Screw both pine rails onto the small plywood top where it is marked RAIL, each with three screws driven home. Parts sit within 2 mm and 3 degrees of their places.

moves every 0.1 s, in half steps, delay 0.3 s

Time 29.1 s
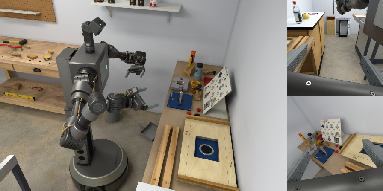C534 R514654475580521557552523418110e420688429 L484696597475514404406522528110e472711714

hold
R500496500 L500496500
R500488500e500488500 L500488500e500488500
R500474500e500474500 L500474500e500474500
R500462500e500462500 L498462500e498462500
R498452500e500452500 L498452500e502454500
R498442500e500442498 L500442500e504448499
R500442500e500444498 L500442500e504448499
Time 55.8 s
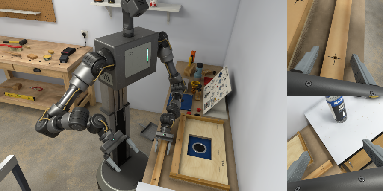C534 R489691400568557455438513423110e389680443 L534761472483571431403500524066e569706581

hold
hold
hold
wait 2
L500478500e500500503
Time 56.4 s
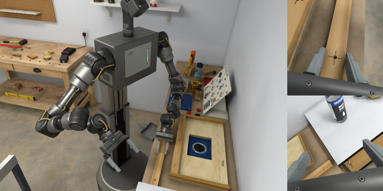C534 R489691400568557455438513423110e389680443 L534761472483571431403500524040e569706581

L503454500
L511426501
L526416507498502501500
L561418512498506501500
L598436519500510500500
L626458516501512502500
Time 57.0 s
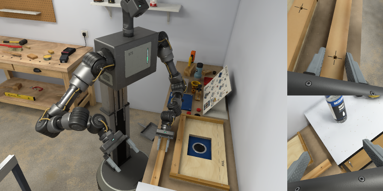C534 R489691400568557455438513423110e389680443 L535754472483571432403500524040e571705581

L635474512501512502500
L639486504500510500500
L638492499500510500500
L636496500500508500500
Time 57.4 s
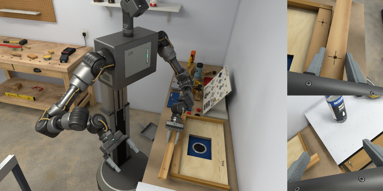C534 R489691400568557455438513423110e389680443 L552741475479571433405500530040e586696583

L639494504500508500500
L640494505
L640492505
L640494505502492499500
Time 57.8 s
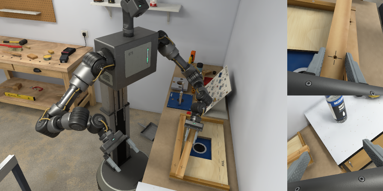C534 R489691400568557455438513423110e389680443 L579739475473570434407499538040e598685583

L639496504502484499500
L634506500500476497500
L620518499500474497500
L576538498502482499500
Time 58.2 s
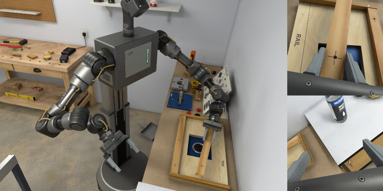C534 R490691400568557455438513423110e389680443 L607738476472570435408499539040e605674578

L531548501
L503540500
hold
hold
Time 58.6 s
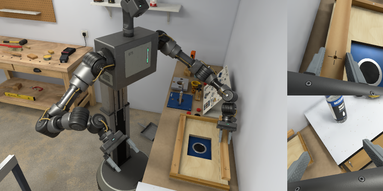C534 R490691400568557455438513423110e389680443 L630741476482571431403500525040e606669569

hold
hold
L497508503
L495520504
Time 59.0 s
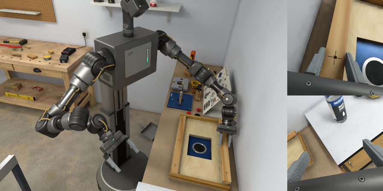C534 R489691400568557455438513423110e389680443 L631746476483571432403500524040e605670565

L495528504
L498528501
L500528500
L500524500
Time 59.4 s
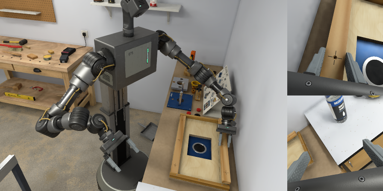C534 R490691400568557455438513423110e389680443 L631748477483571432403500524040e604670565

L501518502e491500482
L501512502e495500491
Le497500497
hold
